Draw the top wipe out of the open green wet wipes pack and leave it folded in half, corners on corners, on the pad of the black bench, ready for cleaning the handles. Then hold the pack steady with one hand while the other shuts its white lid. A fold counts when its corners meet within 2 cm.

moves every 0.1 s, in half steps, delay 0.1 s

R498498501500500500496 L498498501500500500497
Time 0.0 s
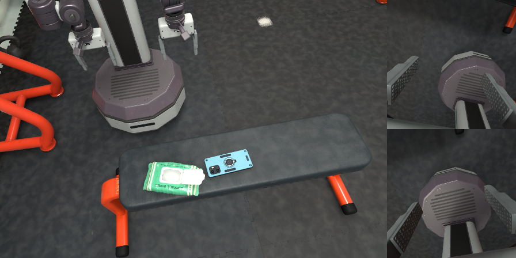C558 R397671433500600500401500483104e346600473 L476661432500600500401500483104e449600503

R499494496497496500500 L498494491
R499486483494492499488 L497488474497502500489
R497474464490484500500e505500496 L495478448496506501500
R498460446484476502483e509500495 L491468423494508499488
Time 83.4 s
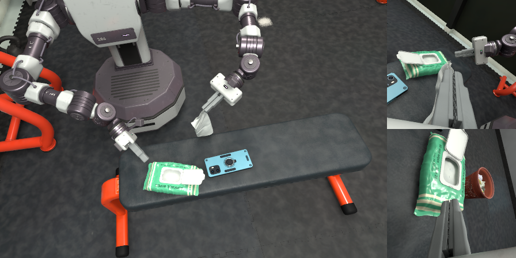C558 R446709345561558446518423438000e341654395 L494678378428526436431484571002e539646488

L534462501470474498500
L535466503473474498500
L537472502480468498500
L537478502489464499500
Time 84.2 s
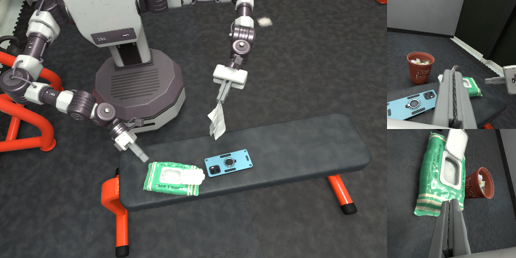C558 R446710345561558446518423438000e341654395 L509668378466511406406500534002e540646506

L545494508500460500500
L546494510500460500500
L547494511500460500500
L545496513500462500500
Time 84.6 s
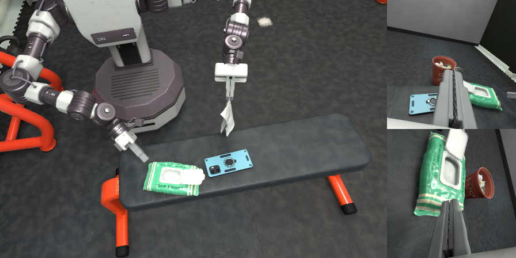C558 R446710345561558446518423438000e341654395 L519667380493511401400500507002e539646511

L529496508500474500500
hold
hold
hold
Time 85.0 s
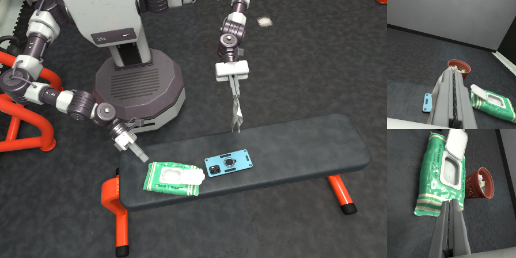C558 R446710345561558446518423438000e341654395 L524667381508511401400500492002e539646511

hold
hold
hold
hold
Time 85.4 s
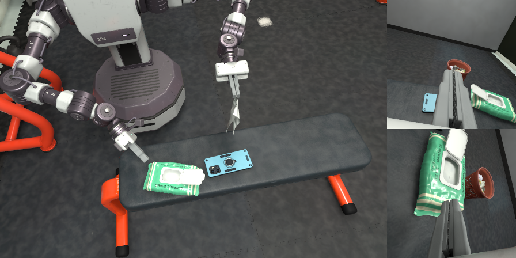C558 R446710345561558446518423438000e341654395 L524667381508511401400500492002e539646511

hold
hold
hold
L519498505500484500500
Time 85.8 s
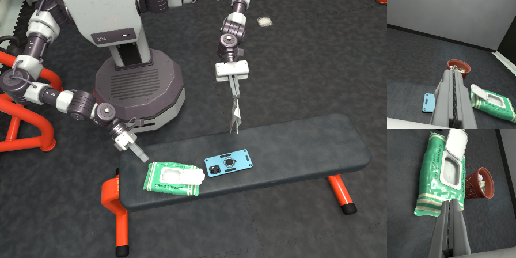C558 R446710345561558446518423438000e341654395 L524667381508511401400500492002e539646511

L539498510500468500500
L548498516500460500500
L551500516500458500500
L551500516500460500500
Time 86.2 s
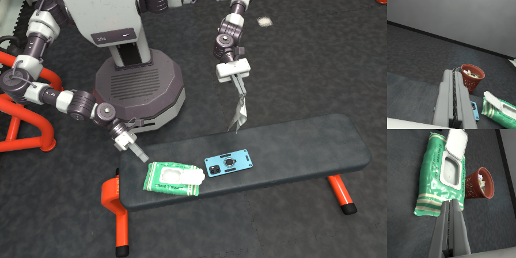C558 R446710345561558446518423438000e341654395 L532667383528511405404500471002e539646510

L549500517501460502500
L550500519503460500500
L549502520503458500500e502502458
L549504520500458500500
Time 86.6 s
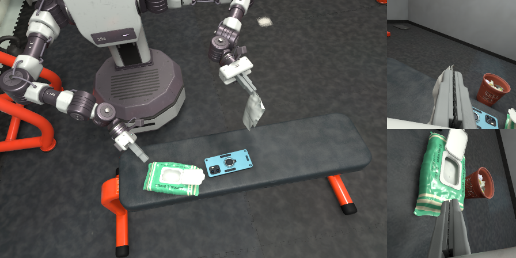C558 R446710345561558446518423438000e341654395 L542668387553512416416500446002e540647505

L546500520500460500500
L534504517501470502500e496506450
L520502512500480500500e495498445
L512504509500484500500e494482434
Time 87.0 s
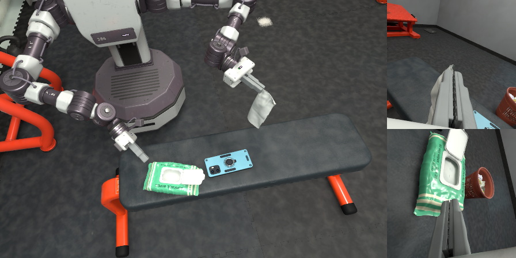C558 R446709345561558446518423438000e341654395 L550669390571514431431499428002e539648496

L513500507500486500500e491466431
L515496509500486500500e491448446
L517496512502484499500e493442472
L523500520502480499500e497462500
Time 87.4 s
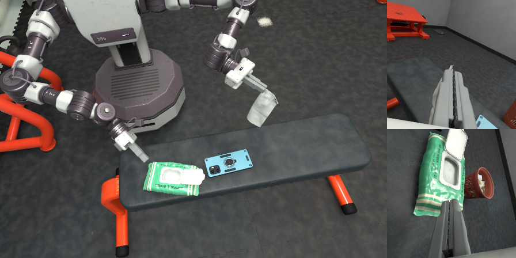C558 R446709345561558446518423438000e341654395 L553670392577514438438499422002e538642485

L524504527500476500500e501484507
L526512533500472503500e499508498
L531514537500468503500e496516488
L534520544502464503500e498524484
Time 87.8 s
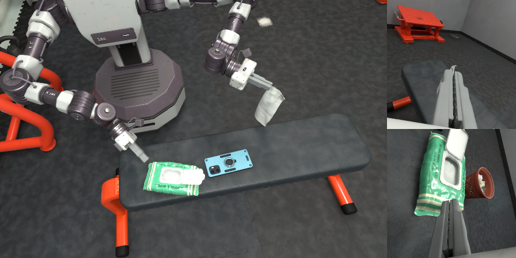C558 R446710345561558446518423438000e341654395 L559671396587514453452499412002e538637485

L538520549501460502500e498526481
L534522550501460502500e495530481
L529524546500460503500e495530474
L528530542501460502500e491532466
